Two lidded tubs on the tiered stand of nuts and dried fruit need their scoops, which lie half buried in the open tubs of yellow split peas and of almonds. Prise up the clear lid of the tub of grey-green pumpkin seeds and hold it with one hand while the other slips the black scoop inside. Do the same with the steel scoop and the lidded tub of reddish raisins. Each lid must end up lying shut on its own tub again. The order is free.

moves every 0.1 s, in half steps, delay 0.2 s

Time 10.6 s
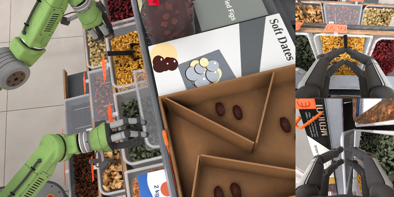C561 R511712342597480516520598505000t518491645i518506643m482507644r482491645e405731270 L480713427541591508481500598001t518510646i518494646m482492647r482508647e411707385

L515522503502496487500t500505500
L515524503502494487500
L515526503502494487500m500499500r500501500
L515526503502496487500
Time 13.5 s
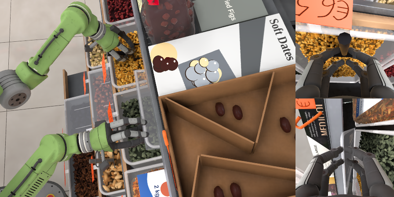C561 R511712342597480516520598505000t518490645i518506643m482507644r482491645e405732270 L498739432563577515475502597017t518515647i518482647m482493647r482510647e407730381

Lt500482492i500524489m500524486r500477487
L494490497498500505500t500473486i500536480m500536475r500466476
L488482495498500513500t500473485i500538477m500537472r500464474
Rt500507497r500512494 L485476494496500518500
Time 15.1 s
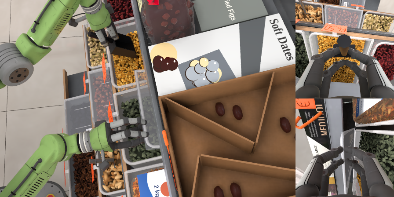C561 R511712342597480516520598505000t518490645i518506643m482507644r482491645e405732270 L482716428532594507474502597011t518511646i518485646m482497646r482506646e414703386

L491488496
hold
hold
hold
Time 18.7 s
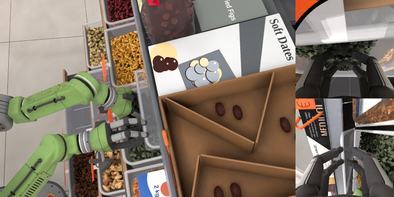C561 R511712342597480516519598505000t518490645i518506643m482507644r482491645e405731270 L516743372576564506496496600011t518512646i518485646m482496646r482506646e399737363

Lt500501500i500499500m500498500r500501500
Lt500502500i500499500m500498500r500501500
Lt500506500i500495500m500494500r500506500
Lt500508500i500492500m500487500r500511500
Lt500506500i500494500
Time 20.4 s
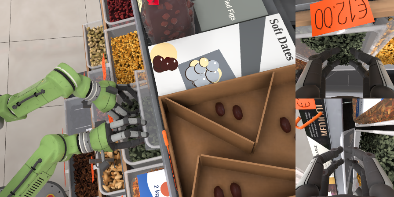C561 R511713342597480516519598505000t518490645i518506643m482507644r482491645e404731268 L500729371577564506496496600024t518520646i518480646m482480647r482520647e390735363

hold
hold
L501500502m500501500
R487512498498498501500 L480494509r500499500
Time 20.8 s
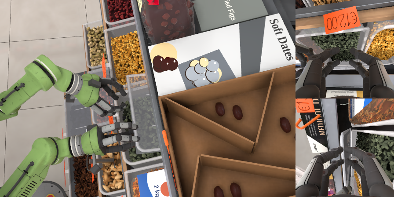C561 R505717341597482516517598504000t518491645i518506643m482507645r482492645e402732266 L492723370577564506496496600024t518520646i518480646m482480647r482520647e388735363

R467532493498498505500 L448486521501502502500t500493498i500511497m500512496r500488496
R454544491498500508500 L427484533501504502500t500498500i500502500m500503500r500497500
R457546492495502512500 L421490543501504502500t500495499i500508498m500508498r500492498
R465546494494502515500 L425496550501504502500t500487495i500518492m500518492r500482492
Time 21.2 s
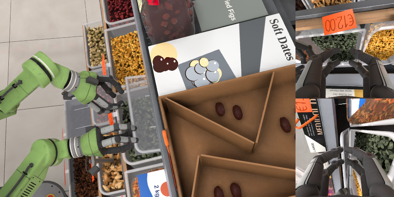C561 R502722340597485517514599504000t518491645i518506643m482507645r482492645e400733263 L486721374576565505497496600017t518517645i518484645m482485645r482515645e382734362

R470546496494500515500 L427498551502504504500t500499500i500503500m500503500r500498500
R479542495492500518500 L428500552t500503502i500494503m500493503r500507503
R489534497492502523500 L427500551502502504500i500489505
R495526498494502522500t500506498i500487493m500493497r500511495 L427500551502504504500t500504502
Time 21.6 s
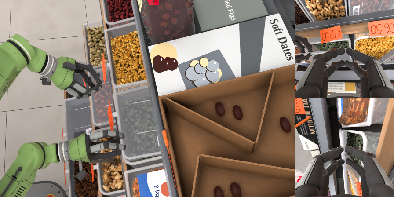C561 R495731339598494517506600500000t518491645i518506643m482508645r482492644e399732260 L472720383575566503500495600000t518509643i518495641m482494643r482506643e375733358

R499500498500500500500 L499500498500500500500
hold
R499500498 L497498499
L497498499
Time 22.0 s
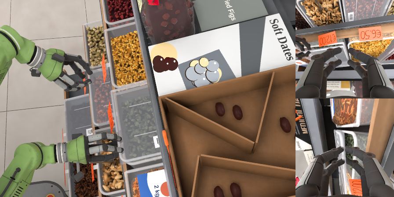C561 R494735339599502517499600498000t518491645i518507644m482508645r482493644e399732259 L465720388575566503500495600016t518516647i518484646m482484647r482516647e372732354

hold
hold
R497504499499500503500
R497510499499500507500i500486492m500492497r500510496
R497512499501500511500
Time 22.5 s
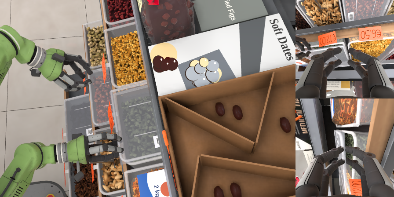C561 R494735339599502517498600497000t518491645i518507644m482508645r482493644e399732259 L465720388575566503501495600016t518517647i518484646m482484647r482516647e373732354

R497510499499500512500
R497510499499500510500
R497510499499502507500
R497508499499502507500
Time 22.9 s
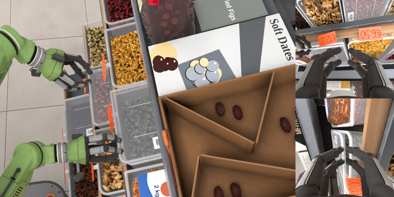C561 R493738339598510517491600497000t518492645i518508644m482508645r482492644e398731259 L465720388575566503500495600016t518517647i518484646m482484647r482516647e373732354

R499508498501500506500
R501510497
R502510499499500503500
R502506499499500503500
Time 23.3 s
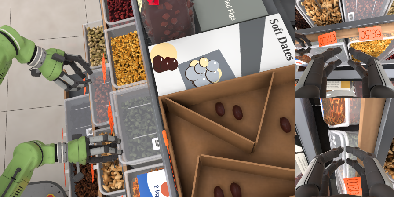C561 R493740339598513517487599498000t518492645i518508644m482508646r482492644e399731259 L465720388575566503500495600016t518517647i518484646m482484647r482516647e373732354

hold
hold
Rt500504498i500486492r500508496
Rt500502499i500493497m500496498r500504498
Rt500499500i500501500m500501500r500500501
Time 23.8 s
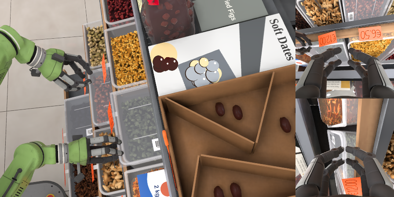C561 R493741339598514517486599498001t518491645i518509644m482509646r482492644e399731259 L465720388575566503500495600016t518517647i518484646m482484647r482516647e373732354

R500502500500500500500t500499500r500499500
Rt500498500i500502500m500502500r500498500
Rt500498500i500502500m500502500r500498500
hold
R499500498i500500499
R497500499i500499500
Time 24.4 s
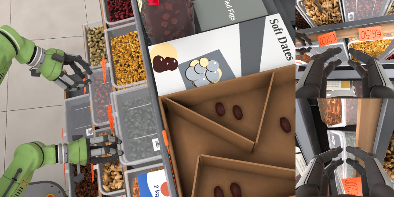C561 R493741339598514517486599498007t518488645i518511645m482511646r482489645e399731259 L465720388575566503500495600016t518517647i518484646m482484647r482516647e373732354

R489500497501500497500
R478500496502500495500
R475494495502500495500m500501500
R480484497t500498501i500502501m500503500r500498501
R495480498t500497501i500504501r500497501
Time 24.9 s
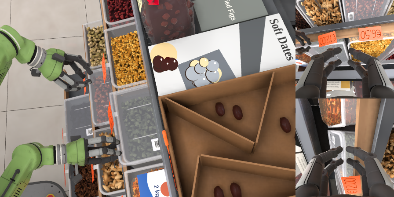C561 R490741338598512517488599499006t518488645i518510645m482512646r482489645e398731257 L465720388575566503500495600016t518517647i518484646m482484647r482516647e373732354

R509482500501500502500r500496501
R517488502t500498501i500503501m500502501r500497501
R517492502501500502500i500502501
R514494501
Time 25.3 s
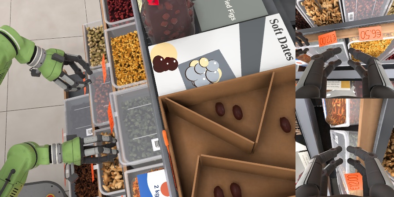C561 R490738338598512517488599499012t518486646i518514646m482515646r482486646e398730257 L465720388575566503500495600016t518517647i518484646m482484647r482516647e373732354

R510496501
hold
R497500499
R482502496
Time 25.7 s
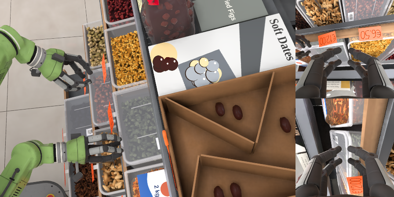C561 R493737339598512517488599499014t518485646i518515646m482516647r482485646e398730258 L465720388575566503500495600016t518517647i518484646m482484647r482516647e373732354

R467506493498500501500t500499500i500501500m500501500r500499500
R452508492499500503500t500497500i500503500m500502500r500497500
R441508488498500505500
R454506491500500504500
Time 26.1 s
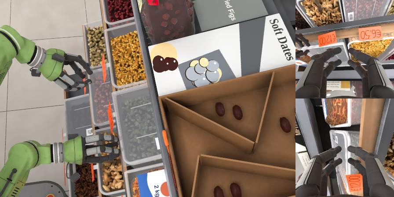C561 R488738338598513517487599499015t518485646i518515646m482516647r482485646e398730255 L465720388575566503500495600016t518517647i518484646m482484647r482516647e373732354

hold
hold
R500500500
Rt500499500i500501500m500502500r500499500
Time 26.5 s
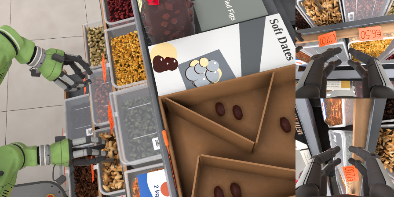C561 R481739337597515518485599499020t518482647i518518646m482517647r482482646e398729252 L465720388575566503500495600016t518517647i518484646m482484647r482516647e373732354

R493510492499502507500t500495500i500505500m500505500r500495500 L501516522494500501500
R490524481500506516500 L502536554486498503500
R499500498500500500500 L499498498500500500500
hold
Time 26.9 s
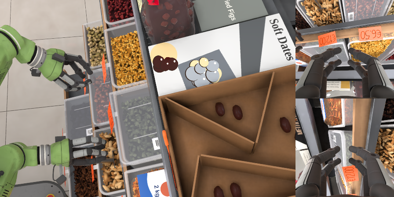C561 R481740337597516517484599499022t518481647i518519646m482519647r482481646e398729252 L465720388575566503500495600016t518517647i518484646m482484647r482516647e373732354

hold
hold
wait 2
L499504503497500499500
Re500498500 L500514513492498502500e516514505
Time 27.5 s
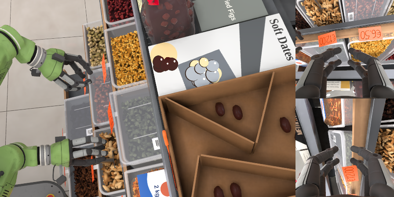C561 R481740337597516517484599499030t518477647i518523646m482522647r482477646e398729252 L465720388575566503500495600016t518517647i518484646m482484647r482516647e373732354

L499524528488496502500
L499528539484494504500
L497528549481494503500
L495522553485494501500
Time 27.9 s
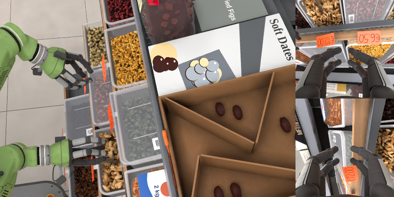C561 R481740336597516517484599499030t518477647i518523646m482522647r482477646e398729252 L465725393574568499498503600016t518517647i518484646m482484647r482516647e376733355

R498498501 L491516550489494501500
L491510539492496502500
L494504522496498500500
L497500506
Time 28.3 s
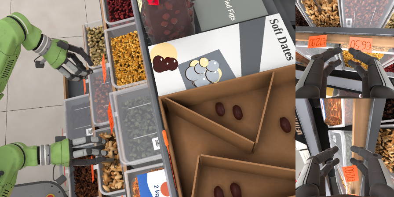C561 R481740337597516517484599499030t518477647i518523646m482522647r482477646e398729252 L464729403573568496494512599016t518517647i518484646m482484647r482516647e380733357

hold
hold
hold
hold
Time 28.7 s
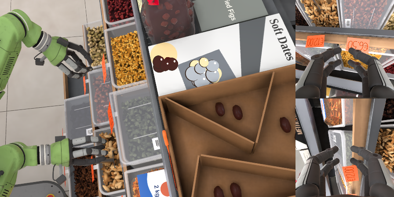C561 R481740337597516517484599499030t518477647i518523646m482522647r482477646e398729252 L463729405573568495494514599016t518517647i518484646m482484647r482516647e382733358

hold
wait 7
R493514488500504509500 L487510527482488501500
R488530474501506518500 L475522554464476501500
R487538471501508522500 L466526559455470501500
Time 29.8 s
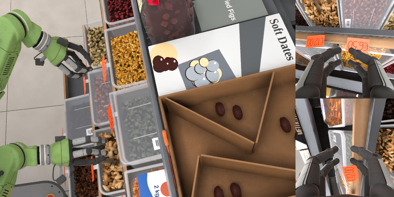C561 R481741336597518516482598499030t518477647i518523646m482522647r482477646e398729252 L463730407573568494491518598016t518517647i518484646m482484647r482516647e382732358

R486538474502510524500 L463526550450468500500
R484534475505510527500 L464526538445464500500
R482532476510512527500 L464526526441462500500
R481528478513514527500 L466524514439462501500
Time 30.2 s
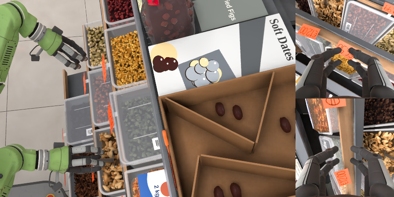C561 R478750330593535511465594503030t518477647i518523646m482522647r482477646e397728249 L455735418575564487469552579016t518517647i518484646m482484647r482516647e384730361

R481526481515514528500 L468522508436460500500
R482526483520516528500 L472522504435460501500
R482522487524520528500 L477522499434460499500
R484516495527522529500 L479522495431462499500
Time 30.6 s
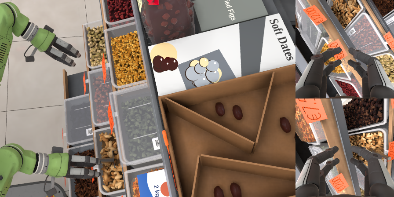C561 R473756326585552507448583518030t518477647i518523646m482522647r482477646e396727249 L449740420580557481452580535016t518517647i518484646m482484647r482516647e384727360

R485512501529522528500 L482520492429462500500
R486510508531522524500 L486520491429462500500
R489508508533526523500 L488520491429464500500
R493506513534526520500 L490518490429466500500
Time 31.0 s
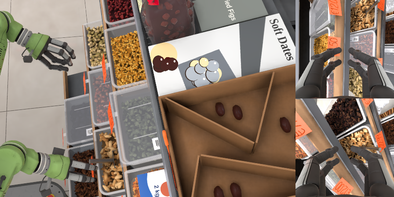C561 R470759326576565506438568540030t518477647i518523646m482522647r482477646e396727250 L445744419586546478450585483016t518517647i518484646m482484647r482516647e384725357

R497504520533526519500 L493518488428466501500
R499508523531528520500 L494520489427466499500
R503508526530528518500 L496520488427468499500
R508510527528526514500 L497522490426470497500
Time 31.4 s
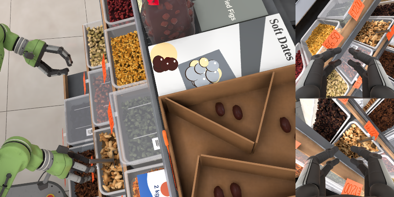C561 R469762330565575510441542569030t518477647i518523646m482522647r482477646e397729255 L444748417592533480464556426016t518517647i518484646m482484647r482516647e384723353

R509512529525526514500 L500524491426470497500
R510518531523526513500 L501526493427472499500
R514518534522524511500e508504519 L501528493427474499500e502508483
R514522534520524512500e516500534 L501532493426474497500e501514481
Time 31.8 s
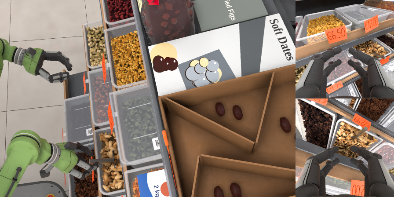C561 R470765337559580512454521586030t518477647i518523646m482522647r482477646e400731262 L444753415597521486484507402016t518517647i518484646m482484647r482516647e385722349

R515524535516524512500e521504539 L502534495427474496500e502508483
R515526535512520509500e522510540 L503538496430476497500e501500490
R515532535509518509500e511506521 L501542497431476499500e501502490
R515534535509518509500 L502546499433476498500
